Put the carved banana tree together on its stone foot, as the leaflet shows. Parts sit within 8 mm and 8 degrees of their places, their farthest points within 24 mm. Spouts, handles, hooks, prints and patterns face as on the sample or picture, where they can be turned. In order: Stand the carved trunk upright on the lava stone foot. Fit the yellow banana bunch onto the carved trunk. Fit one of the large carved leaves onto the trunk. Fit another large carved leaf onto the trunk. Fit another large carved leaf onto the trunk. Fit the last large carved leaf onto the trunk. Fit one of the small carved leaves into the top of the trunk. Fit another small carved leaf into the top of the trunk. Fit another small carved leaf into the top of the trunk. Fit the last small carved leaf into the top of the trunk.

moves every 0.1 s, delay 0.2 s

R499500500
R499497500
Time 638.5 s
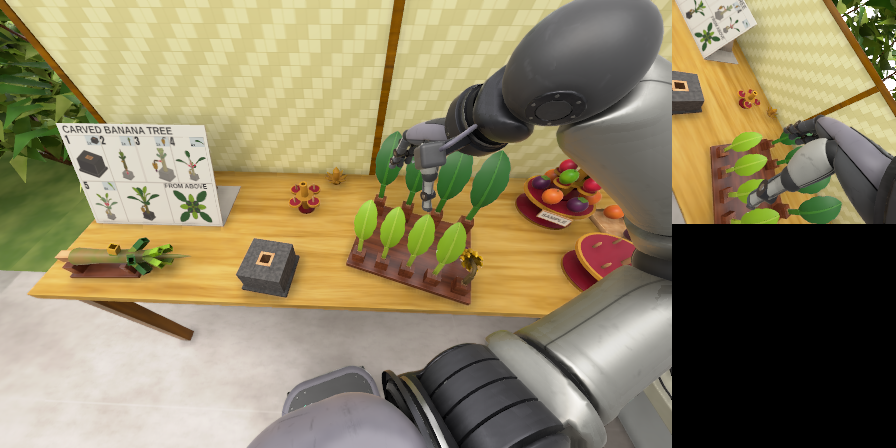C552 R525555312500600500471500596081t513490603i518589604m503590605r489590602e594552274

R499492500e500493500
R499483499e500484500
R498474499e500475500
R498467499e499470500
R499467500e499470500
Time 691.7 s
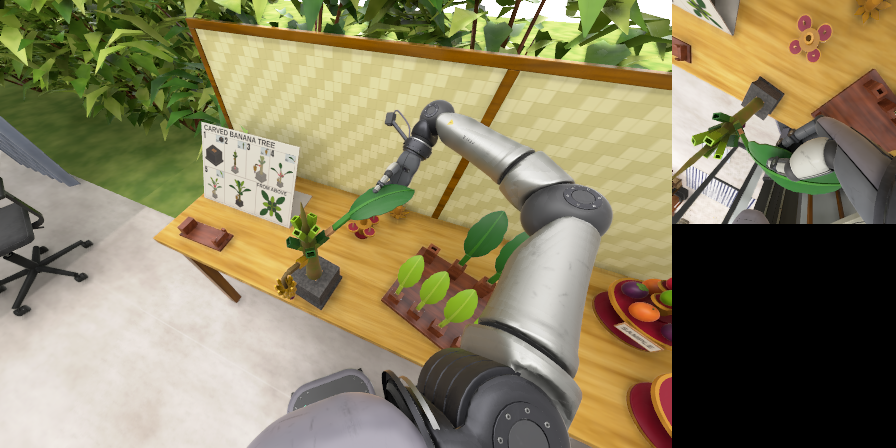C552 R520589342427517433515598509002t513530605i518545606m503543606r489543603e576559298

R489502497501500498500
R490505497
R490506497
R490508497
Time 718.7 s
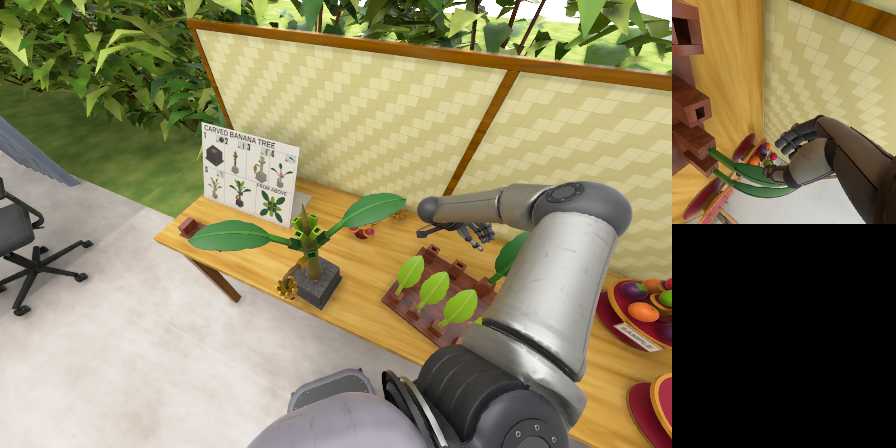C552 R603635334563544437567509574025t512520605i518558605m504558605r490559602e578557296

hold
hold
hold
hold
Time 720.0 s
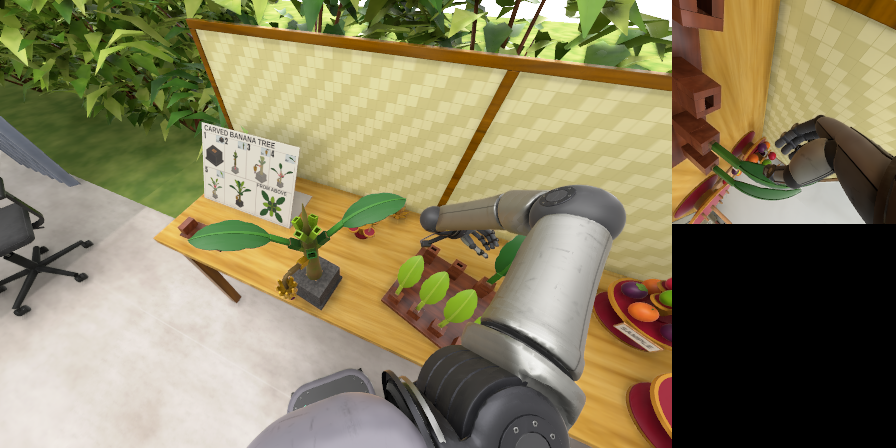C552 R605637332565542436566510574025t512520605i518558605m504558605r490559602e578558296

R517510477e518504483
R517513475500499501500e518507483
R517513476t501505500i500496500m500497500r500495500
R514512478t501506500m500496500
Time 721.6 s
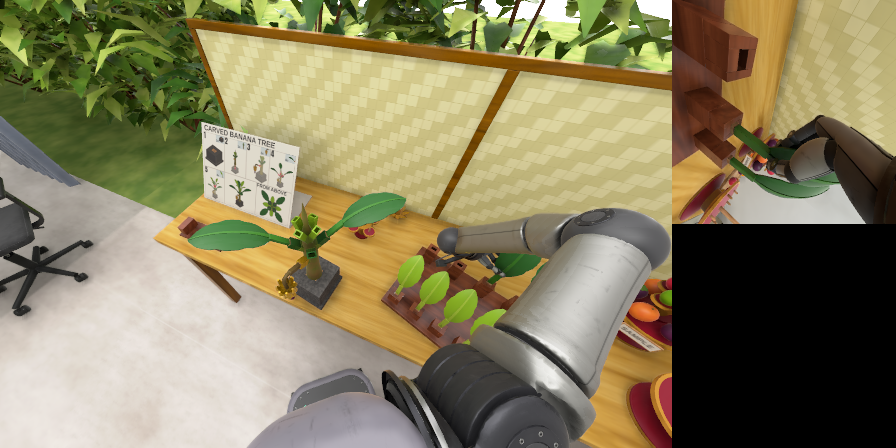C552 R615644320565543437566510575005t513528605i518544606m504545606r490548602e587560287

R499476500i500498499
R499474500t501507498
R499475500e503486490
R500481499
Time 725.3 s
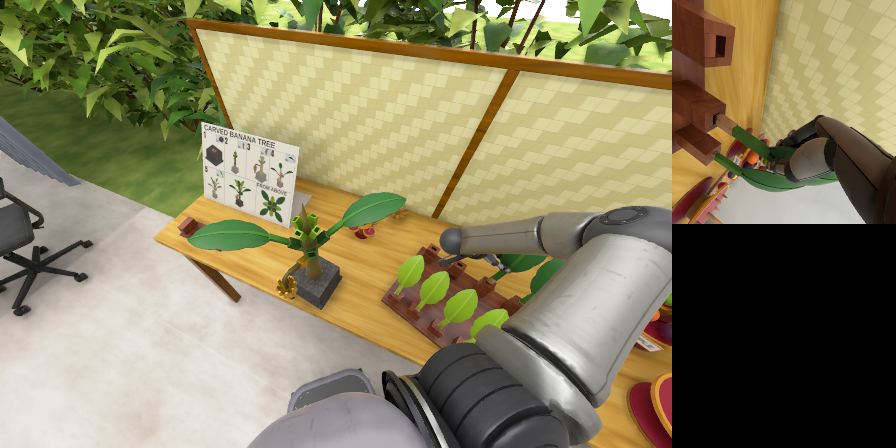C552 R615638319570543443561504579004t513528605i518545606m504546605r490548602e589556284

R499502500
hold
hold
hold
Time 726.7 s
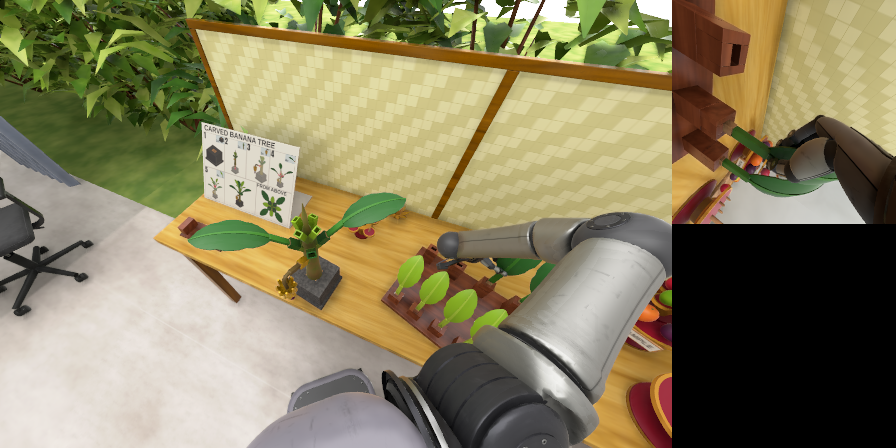C552 R615643319570544443561504579004t513528605i518545606m504546605r490548602e589560285

hold
R499500500
hold
hold
hold
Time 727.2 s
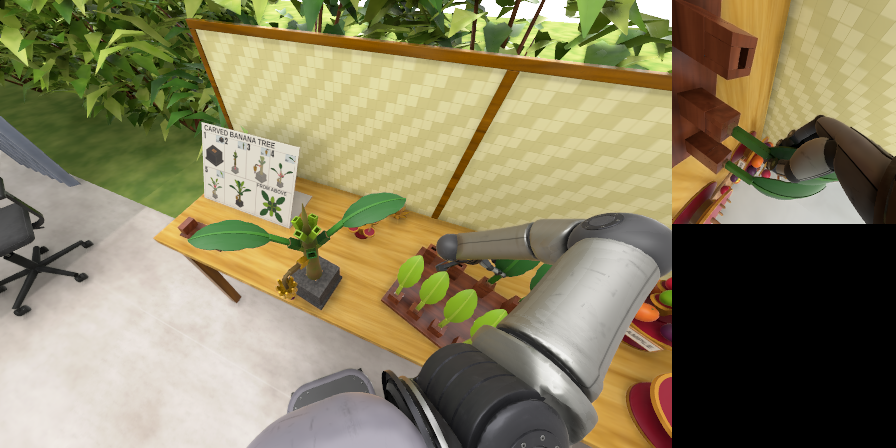C552 R615644319570544444561504579004t513528605i518545606m504546605r490548602e589560286

hold
hold
R499498500
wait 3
Rt500503499
Rt500501500i500499500
Rt500499500i500501500m500501500r500501500
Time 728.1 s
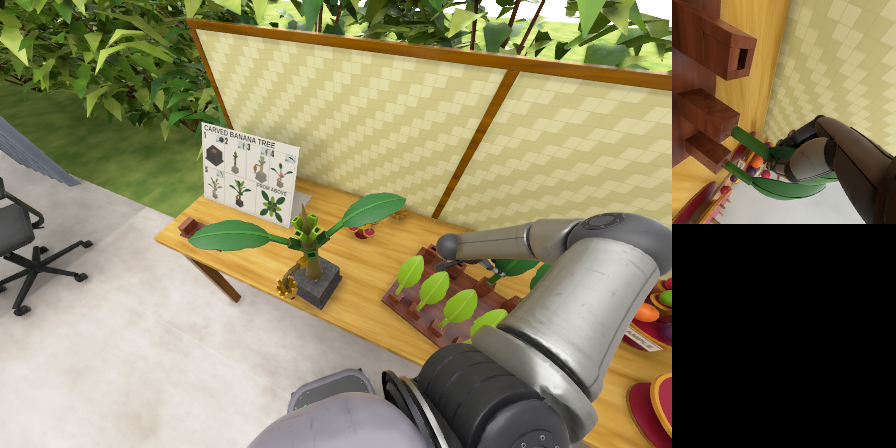C552 R615643320570544444561504579004t513528605i518545606m504546605r490548602e589560286

Rt500498500i500502500m500503500r500503500
Rt500497500i500505500m500504500r500504500
Rt500495500i500505500m500505500r500505500
Rt500493500i500513500m500508501r500508500
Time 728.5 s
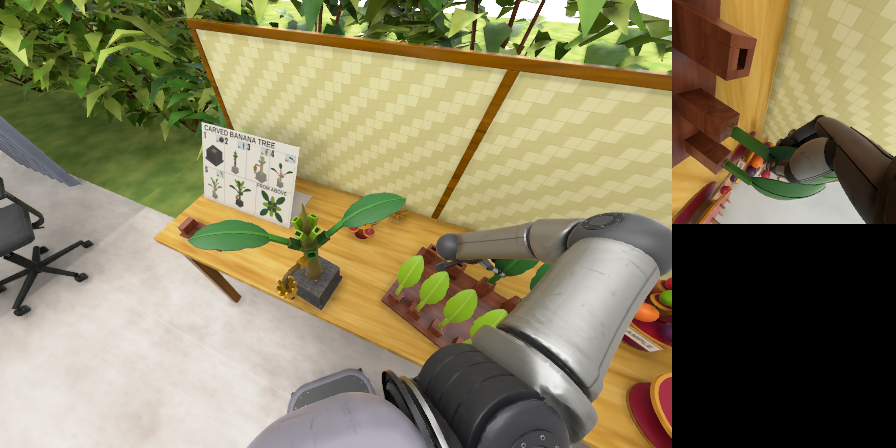C552 R615643320570544444561504579009t512526605i518547606m504549605r490551602e589560286

Rt500495499i500510499m500507500
Rt500498500m500505500
Ri500502500
hold
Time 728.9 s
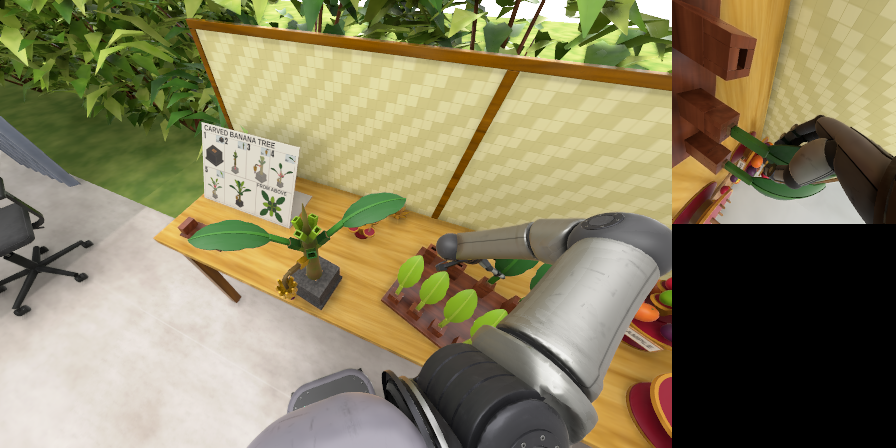C552 R615643320570544444561504579024t512521604i518557605m504556605r490558602e589560286

hold
R498499500
R494496505
R490492511
R485488517
R482485521
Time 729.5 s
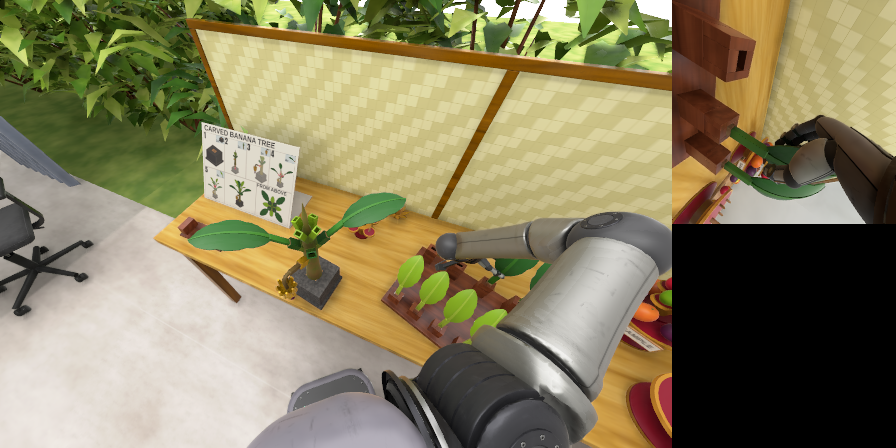C552 R614643321570544444561504579025t512521605i518558606m504558605r490558602e588560287

R480484524
R479483525
R479484524501500499500e487497513
R481485522502500500500e488497511
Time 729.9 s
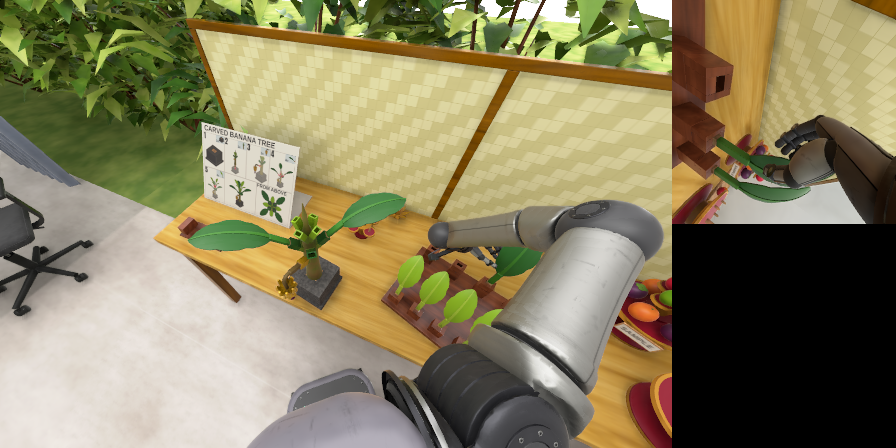C552 R609638328570544444561504579025t512521605i518558606m504558605r490559602e584558291

R486489515e493500507
Re495498504
R497497502
hold
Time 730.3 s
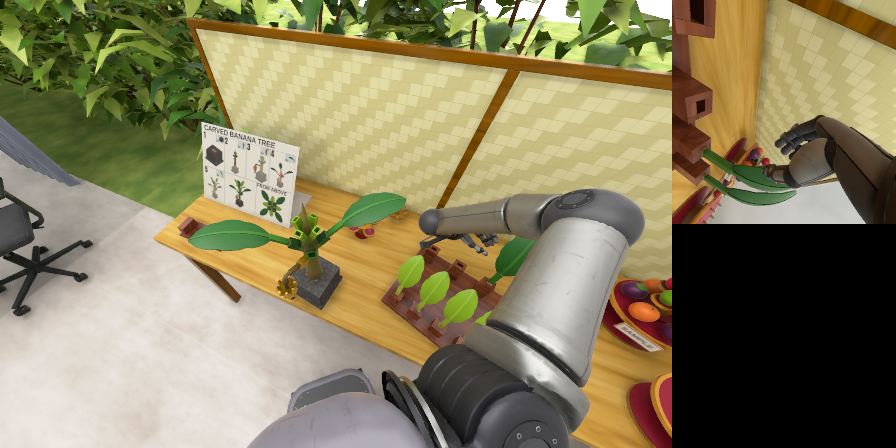C552 R604634334570544444561503579025t512521605i518558606m504558605r490559602e581557293

hold
R495496503504501499500
R491492506509502499500
R487490508515502500500
R487489507520503501500
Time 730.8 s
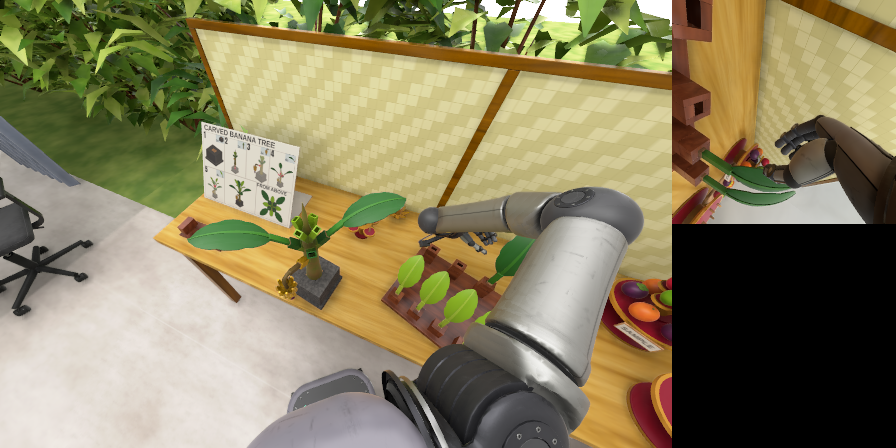C552 R603634335570545445561501579025t512521605i518558606m504558605r490559602e580556294

R488490503523503501500
R490491500525503501500
R491493498525503501500
R492494496526503502500e515503485
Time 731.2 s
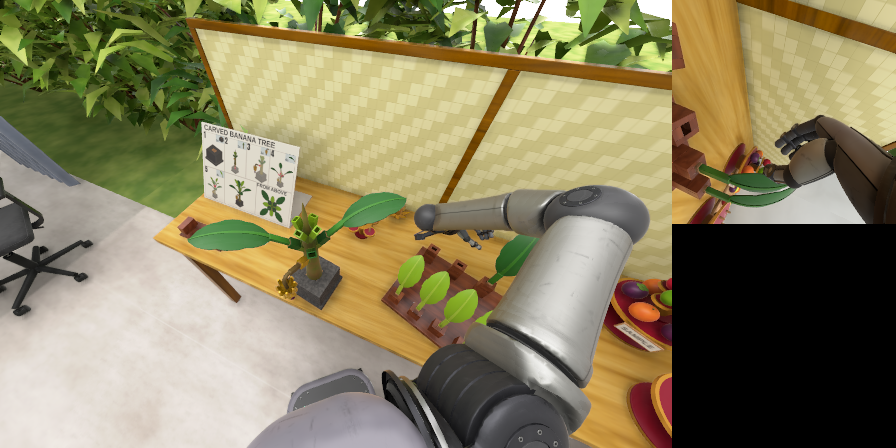C552 R600631337569555452563488577025t512521605i518558606m504558605r490559602e581555293

R492495495526503502500e516505484
R493496493526503502500e517508483
R493497492525502503500
R494497492525502503500
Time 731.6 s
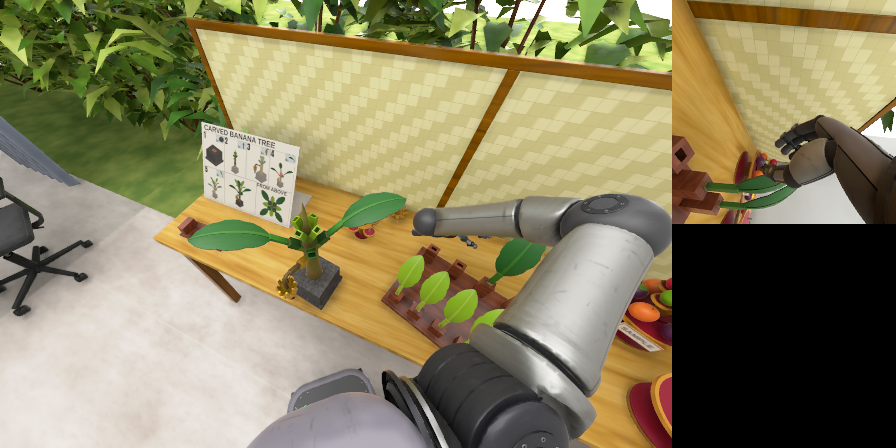C552 R597630336566569469566467567025t512521605i518558606m504558605r490559602e586556288

R494497491526501503500
R494497490526501503500
R493498489526501504500
R493499488525500504500e509502487
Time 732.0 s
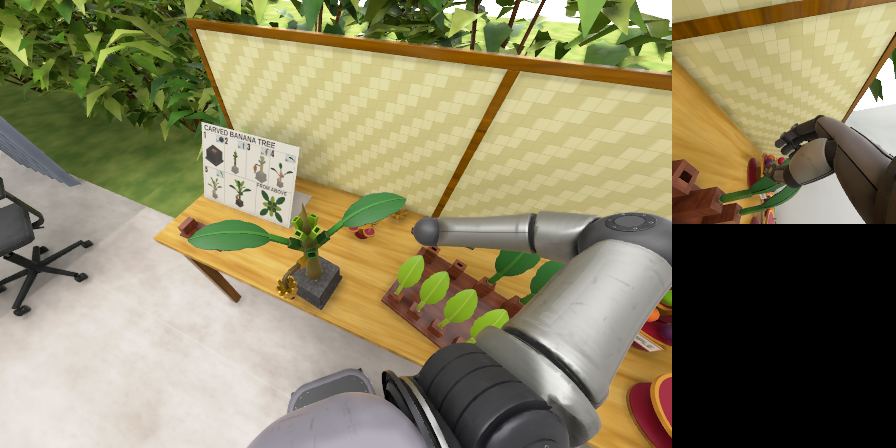C552 R595630335563576486569453556025t512521605i518558606m504558605r490559602e590559283

R493499486525499504500e502492494
R494499484525498504500e496481500
R496499480525497504500e492476504
R499499476525496504500e488473507
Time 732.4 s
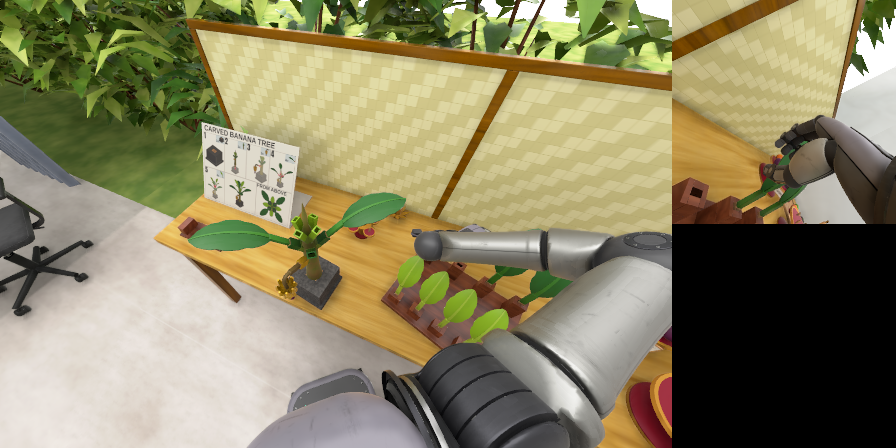C552 R593630332560580508571443541025t512521605i518558606m504558605r490559602e593561279

R504498469524493503500e484470510
R509498463523490503500e485473508
R517497456522487503500
R523496451520485503500
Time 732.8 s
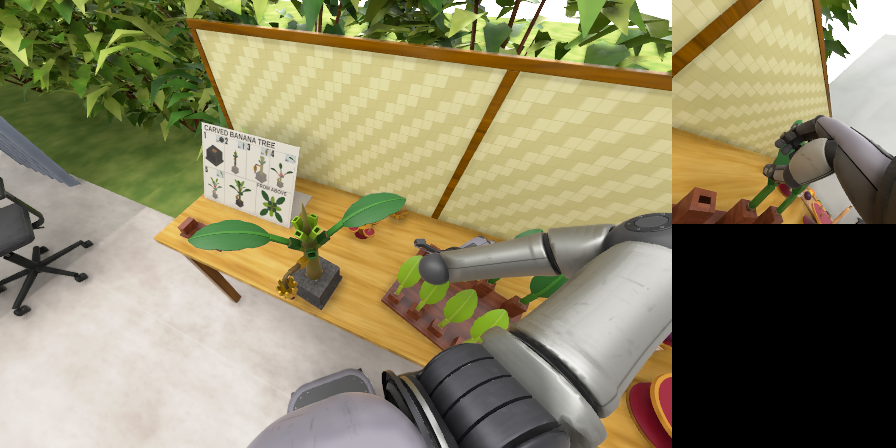C552 R593629326555577533572436528025t512521605i518558606m504558605r490559602e590552280

R530495448518483504500
R535494446516482505500
R540494448515481507500e504505498
R542495452513480509500
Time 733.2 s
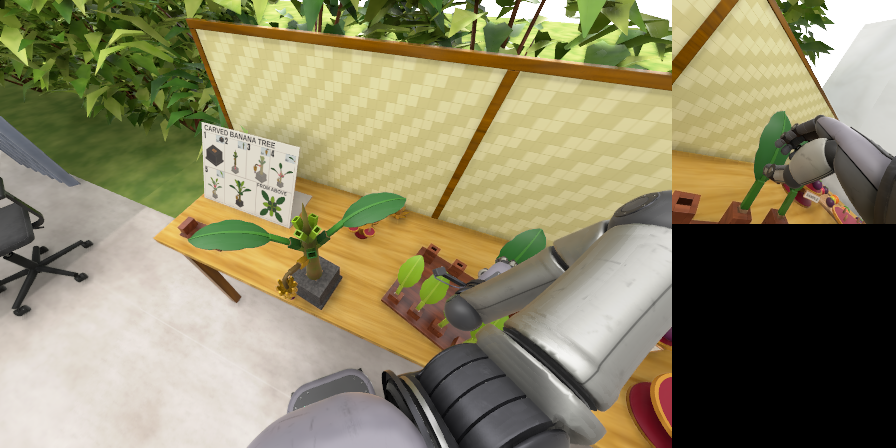C552 R600628313546568557569432524025t512521605i518558606m504558605r490559602e587546282

R544497457511480511500
R544498463509480513500
R543499470506481516500
R541500477504482518500
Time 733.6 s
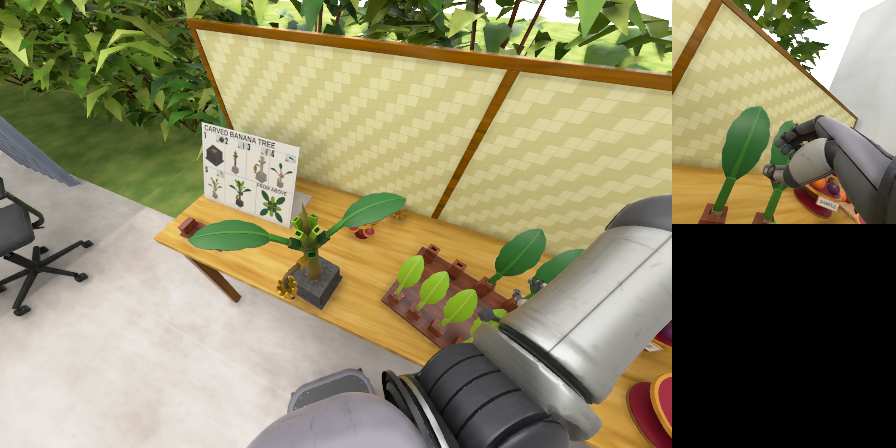C552 R614627297523560577570435530025t512521605i518558606m504558605r490559602e589551281

R539502483502484519500
R537502489500485520500
R535503493499486521500
R533504497498486521500
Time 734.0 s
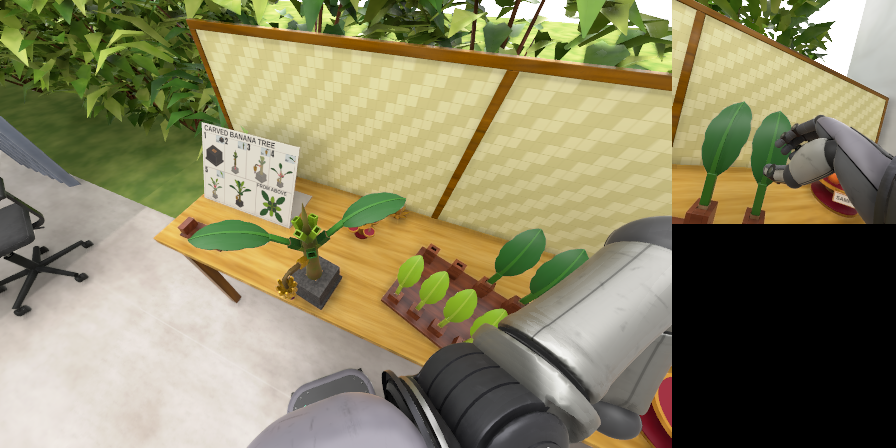C552 R626627289495558581574447542025t512521605i518558606m504558605r490559602e593556278

R531505499497487521500
R530506502496487521500
R529507504495488522500
R527507506494489522500
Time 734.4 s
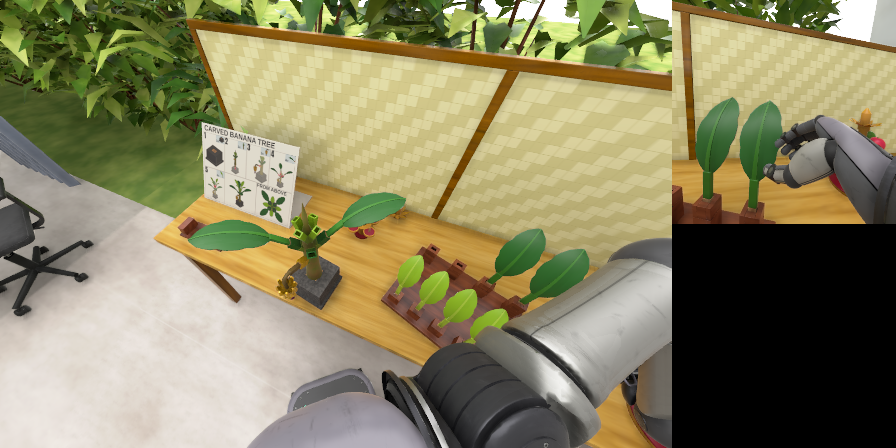C552 R636628288469556577576466555025t512521605i518558606m504558605r490559602e596562274

R525508508493489522500
R522509509493490521500
R518510511493490519500
R512510512493492517500
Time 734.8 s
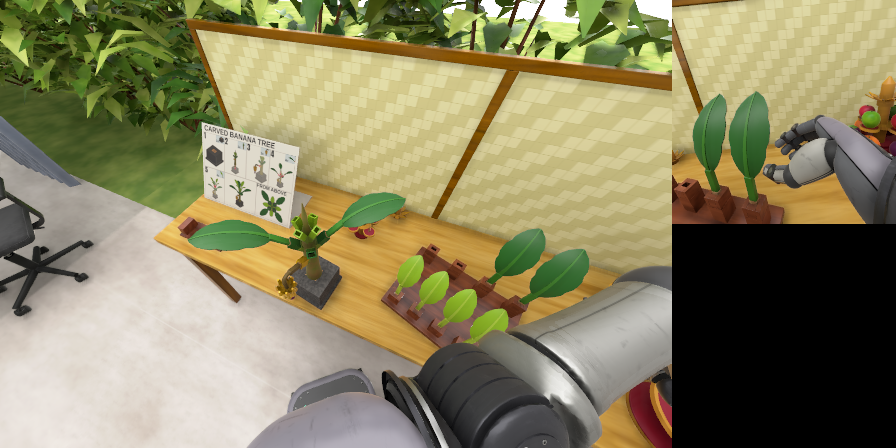C552 R643630290449551569574485565025t512521605i518558606m504558605r490559602e599568269

R505510513494494513500
R498508513496496509500
R496505509
R496502505499499502500
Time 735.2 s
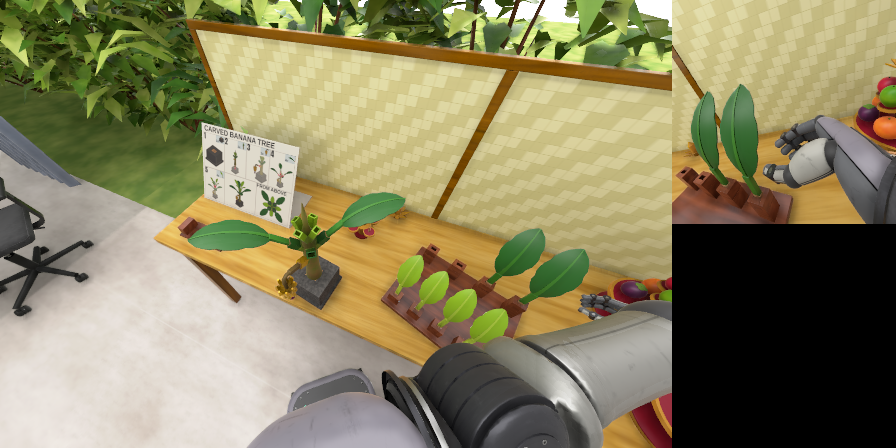C552 R648634293432543559568507573025t512521605i518558606m504558605r490559602e601577261

hold
hold
hold
hold
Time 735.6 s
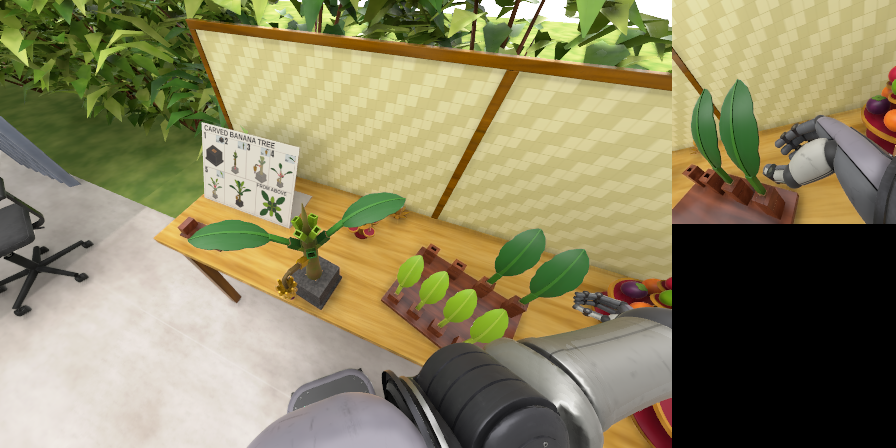C552 R647635295430542557566510574025t512521605i518558606m504558605r490559602e601577260

hold
R498499501
R498500501
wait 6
R492502505
R486505509
R479508514
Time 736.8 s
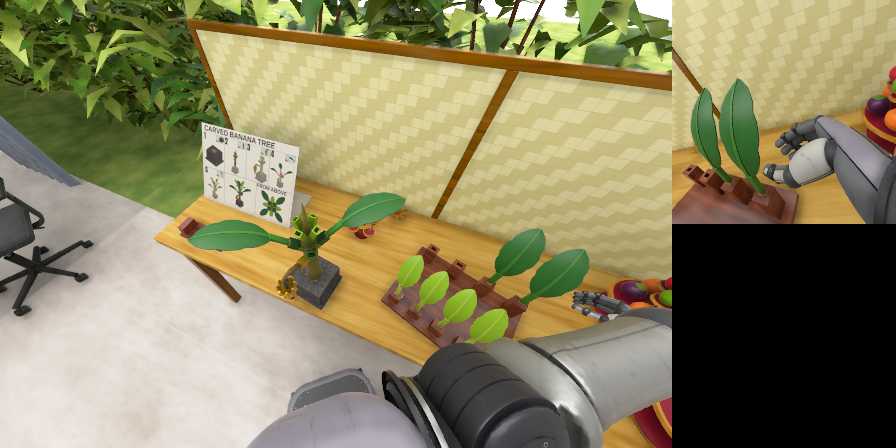C552 R647636295430542557566510574025t512521605i518558606m504558605r490559602e601577261

R475510516
R473512517
R473512516t500506499i500494499m500496500r500496500
R476511514i500493499
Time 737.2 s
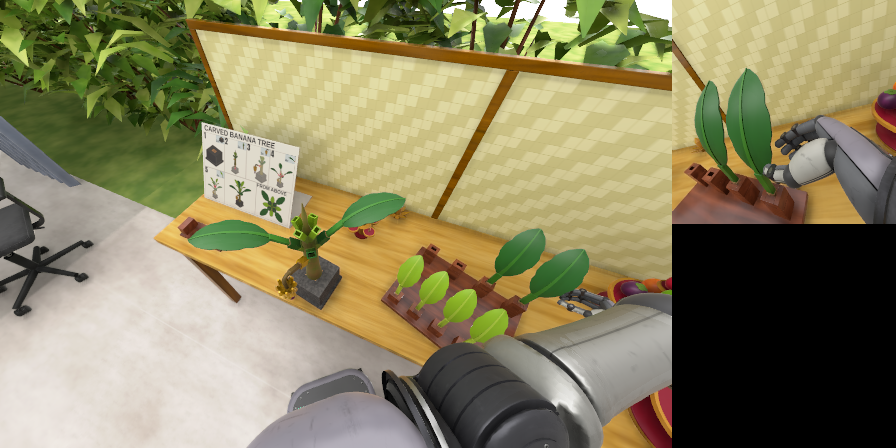C552 R640639300430542558567509574025t512521605i518558606m504558605r490559602e600573265

R481508511t500506500i500494500m500495500r500495500
R487505507i500496500m500495500r500495500
Rt500503500i500495500m500495500r500495500
Rt500504500i500495500m500495500r500495500
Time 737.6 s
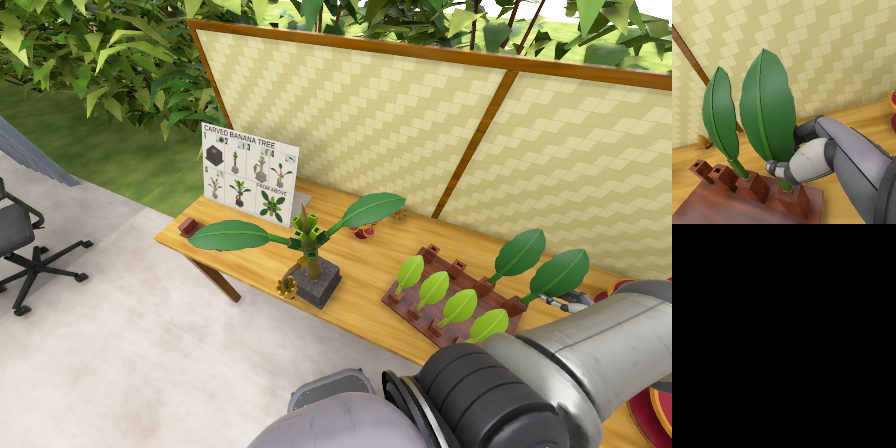C552 R634642303430542557566510574012t512527605i518551605m504552605r490553602e599571268

Rt500505500i500495500m500495500r500495500
Ri500494500m500495500r500495500
Rt500499500i500499500m500495500r500495500
Rt501505498i500497498m500500499r500494500
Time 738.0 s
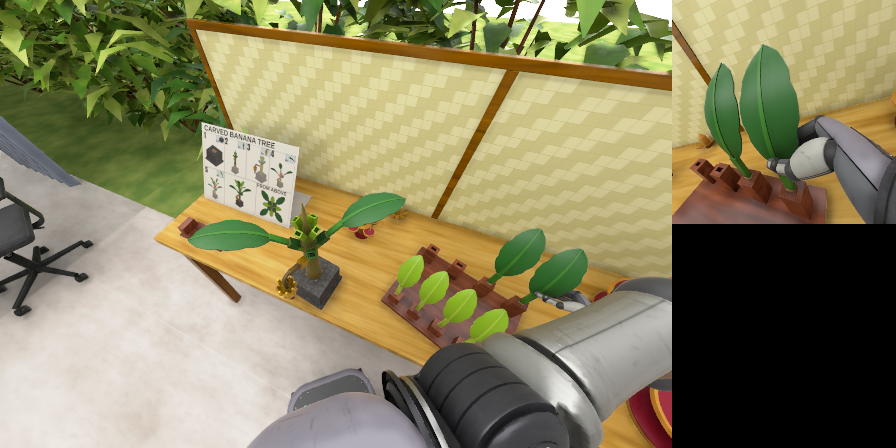C552 R633643304430542557566510574005t512529605i518547606m504547605r490548602e599571268

R499499500t501507498i500497498
R499494500m500501499r500499500
R499487500t500507498r500498499
R499480501
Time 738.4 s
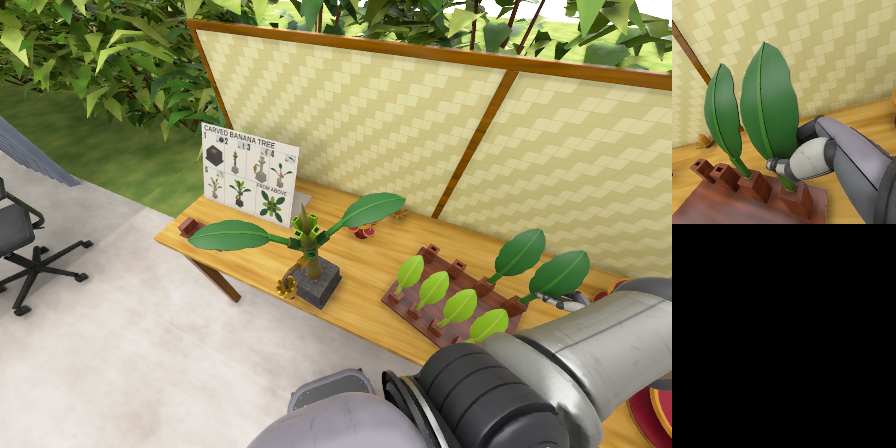C552 R633643304430542557566510574005t513528605i518546605m504546605r489544603e599570268

R499476501
R499474501
R499475500
R499481500
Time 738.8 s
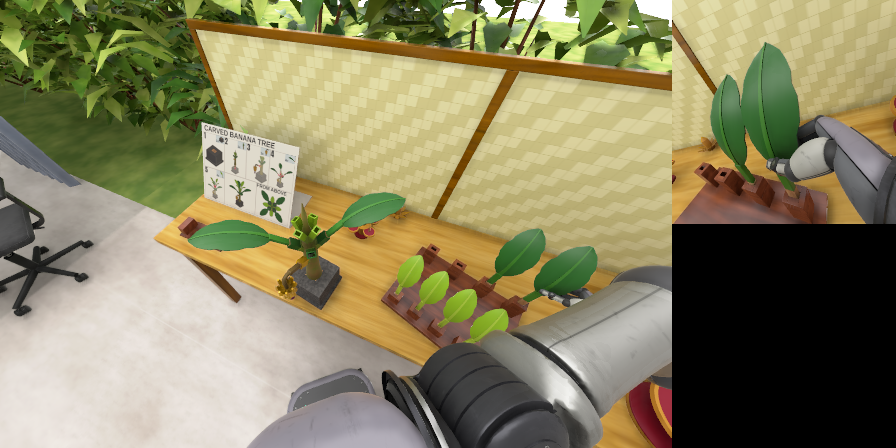C552 R633636304430542557566510574005t513529605i518546605m504546605r489544603e598566271

hold
hold
hold
hold
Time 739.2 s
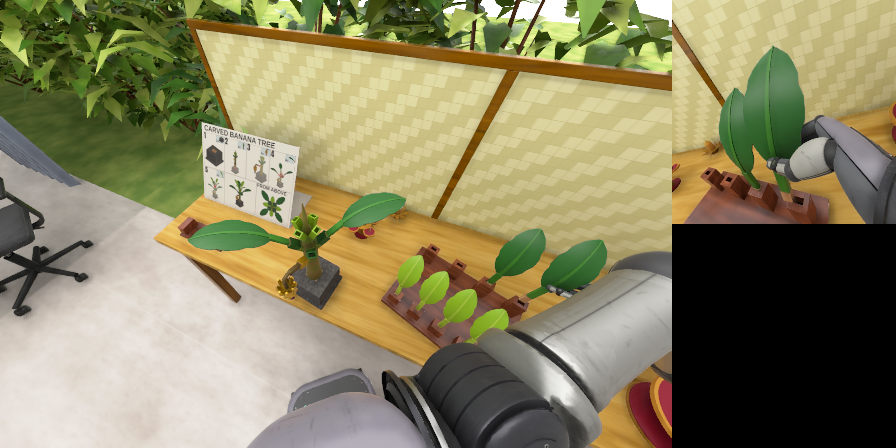C552 R633632304430542557566510574004t513530605i518547605m504547605r489544603e597564273

R500489502501501499500
R502478506502502498500t500505499i499497499m500499500r501498499
R507466515504505496500t500504499
R511459525507509494500e489475511
R514458537510513491500i500498500r500499500
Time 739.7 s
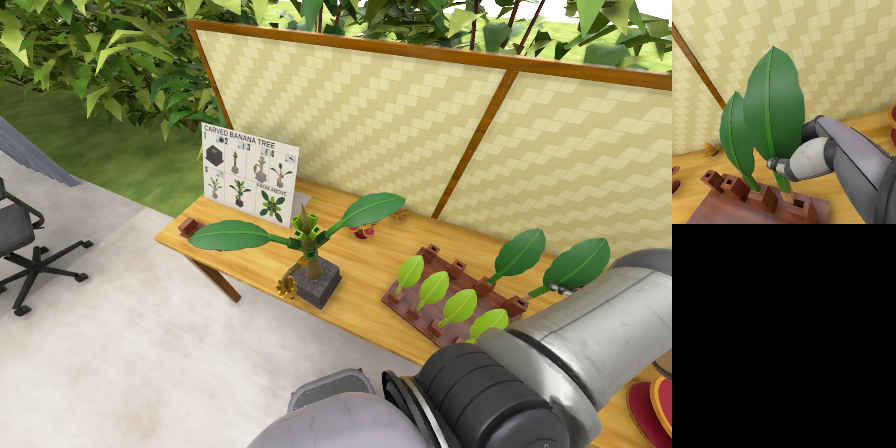C552 R634629304431542558567509574004t513530605i518547605m504547605r489543603e596562274

R514460545512516490500
R509466551512518488500t499504499i500497499
R502471555511518487500
R488475558509519486500
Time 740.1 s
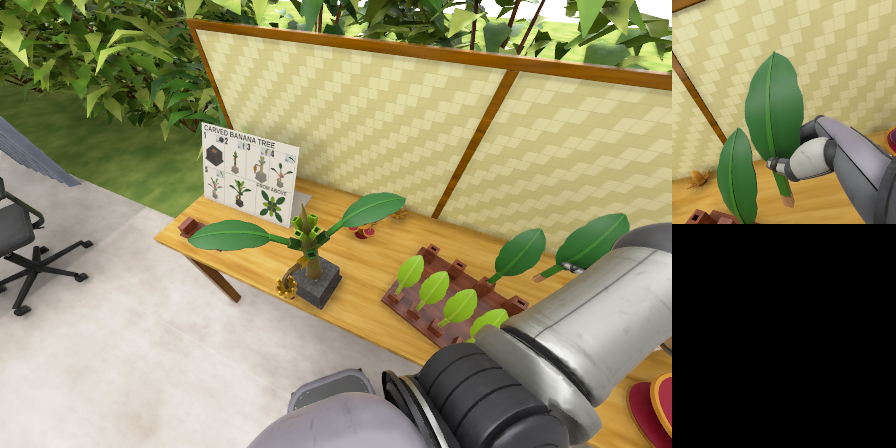C552 R639615317444541572577494564005t513530605i518547606m504546605r489543603e591552279

R474479559506518486500
R459483556503516488500
R447488551499513490500
R438491544496510492500
